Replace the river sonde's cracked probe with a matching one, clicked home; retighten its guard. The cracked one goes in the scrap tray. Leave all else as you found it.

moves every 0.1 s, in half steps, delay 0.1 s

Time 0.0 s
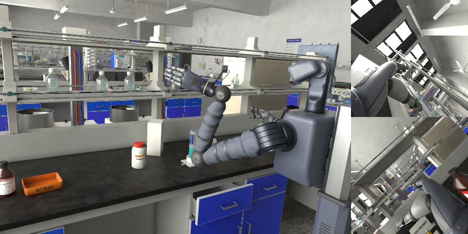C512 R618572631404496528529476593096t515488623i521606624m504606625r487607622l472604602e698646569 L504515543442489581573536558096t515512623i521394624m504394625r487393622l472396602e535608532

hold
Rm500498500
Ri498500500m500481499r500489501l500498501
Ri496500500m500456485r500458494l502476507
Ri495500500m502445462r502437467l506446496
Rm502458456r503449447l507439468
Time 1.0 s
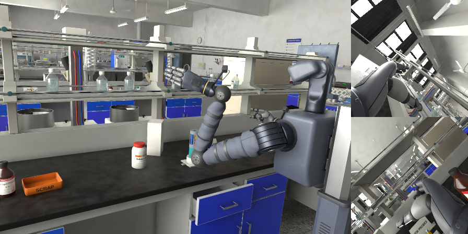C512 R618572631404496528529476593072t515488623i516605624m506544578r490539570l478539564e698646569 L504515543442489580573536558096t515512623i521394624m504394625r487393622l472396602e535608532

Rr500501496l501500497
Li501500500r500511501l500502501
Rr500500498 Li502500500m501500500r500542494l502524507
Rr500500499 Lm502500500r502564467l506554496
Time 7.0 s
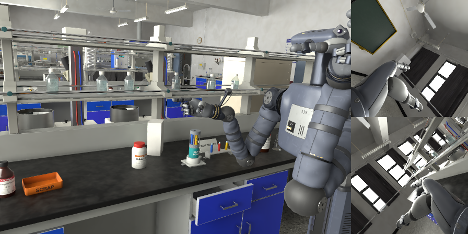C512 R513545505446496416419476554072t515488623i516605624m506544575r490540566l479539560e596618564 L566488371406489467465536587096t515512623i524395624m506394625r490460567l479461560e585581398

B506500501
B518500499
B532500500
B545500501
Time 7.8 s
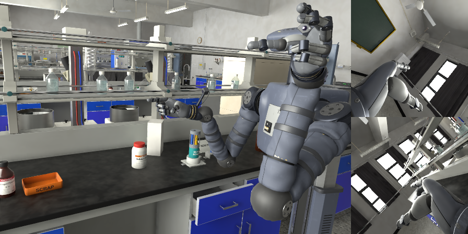C512 R485545498446496416419476553072t515488623i516605624m506544575r490540566l479539560e570618559 L539488364407489466464536586096t515512623i524395624m506394625r490460567l479461560e562581392

B549500501
B538500501
B525500500
B511500500
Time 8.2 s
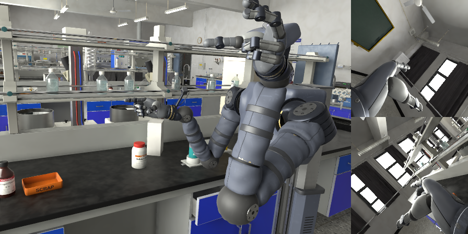C512 R465546493447496415418476553072t515488623i516605624m506544575r490540566l479539560e549618554 L519488359407490466464536586096t515512623i524395624m506394625r490460567l479461560e541581387

B501500496
B499500490
B499500481
B500500474
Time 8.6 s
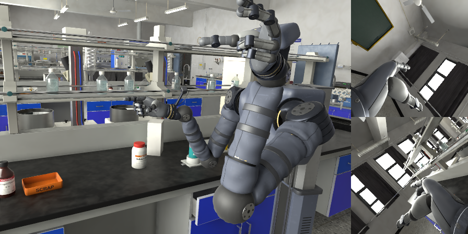C512 R466544496445496417420476554072t515488623i516605624m506544575r490540566l479539560e547618554 L518487361406489467466536587096t515512623i524395624m506394625r490460567l479461560e537581387

R494502501 L492500502 B500500466
B500500460
B500500453
R503498502 B500500448
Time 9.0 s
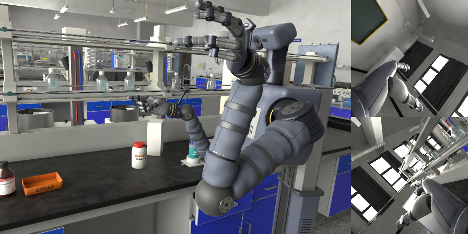C512 R467545510437496423426476562072t515488623i516605624m506544575r490540566l479539560e554618559 L504488371403489478475536590096t515512623i524395624m506394625r490460567l479461560e528581394

R501500503 L499500502 B500500442
B500500437
L499500502 B500500431
B500500427
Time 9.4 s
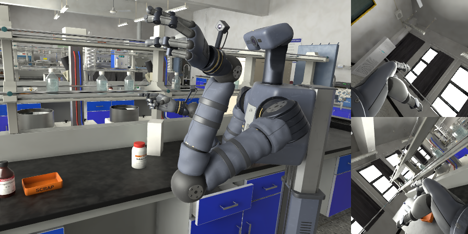C512 R473545534424496435438476575072t515488623i516605624m506544575r490540566l479539560e567618566 L485488390401489495492536593096t515512623i524395624m506394625r490460567l479461560e513581408

B500500424
B500500421
B500500419
R502500501 B500500417
